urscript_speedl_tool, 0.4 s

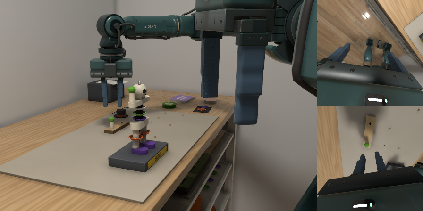R -128 216 927, 0 100 -1, 100 0 4, 28. L 74 80 367, 0 100 0, -14 0 99, 110. Base. Camera 1165, 0 24 97, 100 0 0

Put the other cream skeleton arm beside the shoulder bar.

speedl(in_tool([0.044, -0.014, 0.038, 0.00, 0.00, 0.00]), a=5) # right
rq_move(189) # right
speedl(in_tool([0.000, 0.000, 0.000, 0.00, 0.00, 0.00]), a=5) # left
rq_move(0) # left
set_base([0.000, 0.000, 0.000])
